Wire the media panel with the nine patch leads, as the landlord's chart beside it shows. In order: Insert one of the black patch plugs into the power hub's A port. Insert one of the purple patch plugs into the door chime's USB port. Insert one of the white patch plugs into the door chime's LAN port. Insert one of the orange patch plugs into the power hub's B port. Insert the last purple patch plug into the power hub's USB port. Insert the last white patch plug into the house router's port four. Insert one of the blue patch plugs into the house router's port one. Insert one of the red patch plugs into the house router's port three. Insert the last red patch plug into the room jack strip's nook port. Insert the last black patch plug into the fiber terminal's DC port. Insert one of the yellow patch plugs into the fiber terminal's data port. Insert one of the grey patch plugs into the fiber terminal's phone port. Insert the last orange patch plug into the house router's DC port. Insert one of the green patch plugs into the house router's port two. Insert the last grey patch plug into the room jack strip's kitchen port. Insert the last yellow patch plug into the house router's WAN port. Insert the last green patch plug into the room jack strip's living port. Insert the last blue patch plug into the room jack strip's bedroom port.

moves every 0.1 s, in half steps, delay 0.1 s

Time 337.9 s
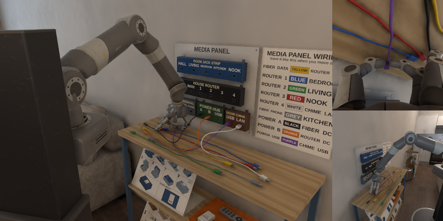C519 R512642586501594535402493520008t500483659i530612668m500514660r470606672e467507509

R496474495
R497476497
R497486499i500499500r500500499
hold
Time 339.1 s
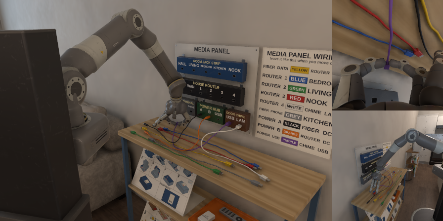C519 R512637585502594535402495520008t500483659i530623659m500514660r470604673e464502508

Rr500506496
hold
hold
hold
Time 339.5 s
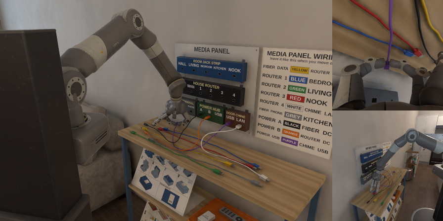C519 R512637585502594535402495520008t500483659i530626655m500514660r470607671e464502508

R502458484500504500500
R506420466500510500500
R520414447499518498500
R539434435497524499500e488440464
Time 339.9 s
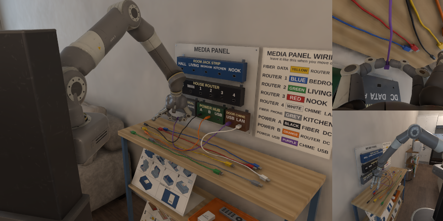C519 R513626580504594535403495525008t500483659i530626655m500514660r470608670e462495505

R552452429498528501500
R559466419498530501500
R557480416497530499500
R558490417497530499500
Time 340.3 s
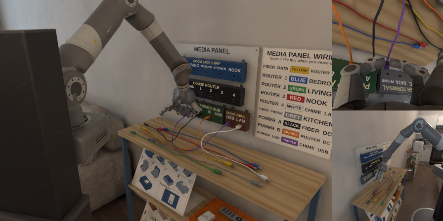C519 R525616563512594532411496546008t500483659i530626655m500514660r470608670e461483497

R560498417497530499500
R561500414497528499500
R561500419497526499500
R562502433497524499500e525506488
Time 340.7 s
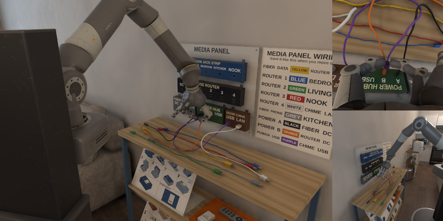C519 R538615545519594528423497564008t500483659i530626655m500514660r470608670e463480493

R560512477498514501500
R553518520
R530514529
R512506515499500498500
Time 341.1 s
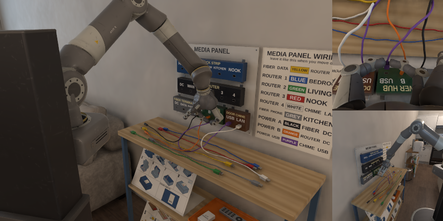C519 R551618542521595525429497571008t500483659i530626655m500514660r470608670e469485494

R505500502r500506496
R503502503
Rr500506496
Rr500505496
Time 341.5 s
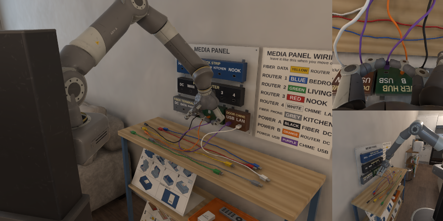C519 R552618543522594525429497571008t500483659i530626655m500514660r470613667e470487495

Rr500505496
Rr500506495
hold
hold
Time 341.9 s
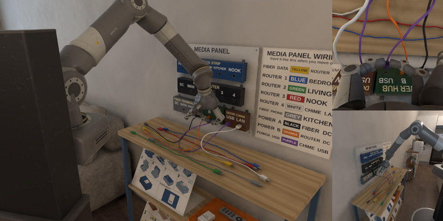C519 R552618543522594525429498571008t500483659i530626655m500514660r470619662e469487495

R507494506
R513488510
R513494512
R511502511
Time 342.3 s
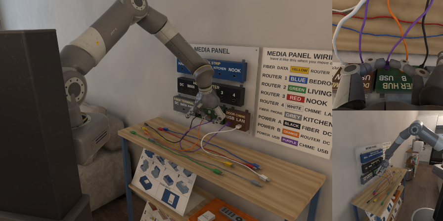C519 R553617545522594525429498571008t500483659i530626655m500514660r470621661e469488496

R510506509
R509506507
R509502507
R510498509
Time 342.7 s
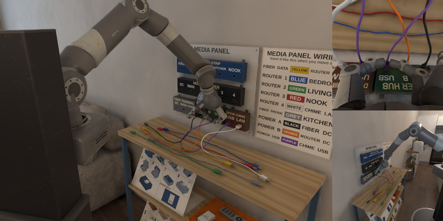C519 R555618547522594525429498571008t500483659i530626655m500514660r470621661e470491497

hold
hold
hold
R507498508
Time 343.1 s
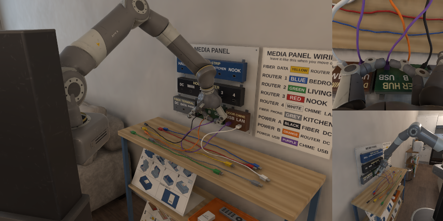C519 R556618547522594525429498571008t500483659i530626655m500514660r470621661e471491497

R510498509
R511498511
hold
R508500510
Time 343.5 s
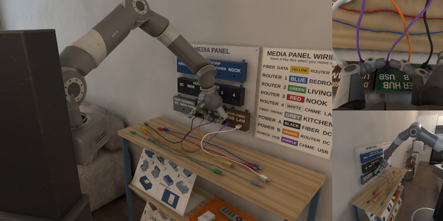C519 R556618547522594525429498571008t500483659i530626655m500514660r470621661e471492498

hold
hold
hold
hold
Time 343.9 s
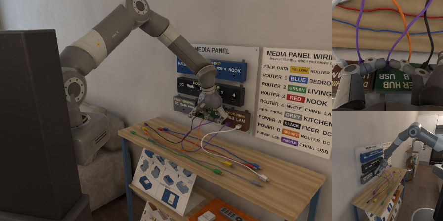C519 R557618548522594525429498571008t500483659i530626655m500514660r470621660e471492498

hold
Rr500506494
Rr500508492
R505500507r500509491
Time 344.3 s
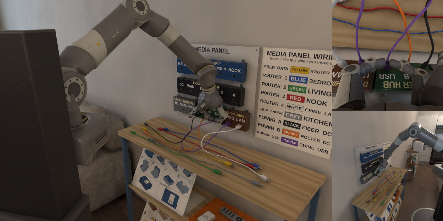C519 R557618548522594525429498571007t500483658i530626655m500514660r470623658e471492498

R505500509r500507494
R507500508r500501500
R508500510r500498502
R509498512r500496504
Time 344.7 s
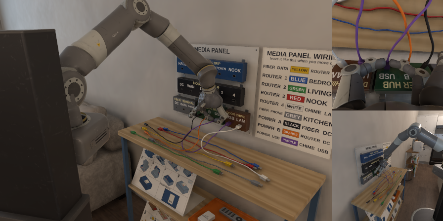C519 R557618548522594525429498571007t500484658i530626655m500514660r470630651e471492498

R509498512499500498500
Rm500482490r500505495
Rr500505495
hold
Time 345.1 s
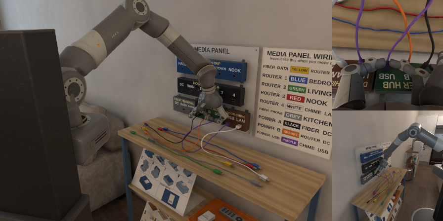C519 R557618548522594524429498571007t500484658i530626655m500514660r470627655e471493498

R505498509t500509495m500489495r500501499
R501498504t500501500m500498500r500498502
R499500503t500498500m500501500
Rt500497500m500502500r500498502
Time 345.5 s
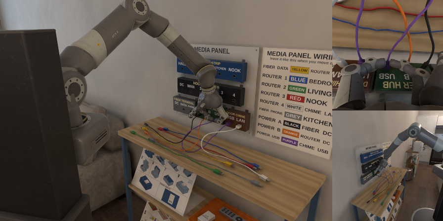C519 R557618548523594525429499571008t500484658i530626655m500515661r470628654e471492498

R501500502t500496500m500504500
Rt500494500m500505500
Rt500495499i500499501r500498502
Rt500498500r500499501
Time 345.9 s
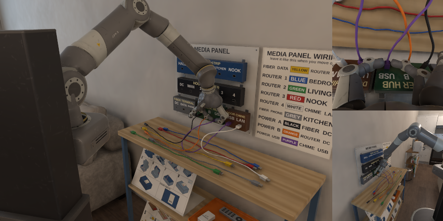C519 R557618548523594525429499571017t500479658i530626655m500519660r470627655e471492498

Rr500497503
R493484492t500502500m500498500
R477446479
R470432460500508500500r500499500
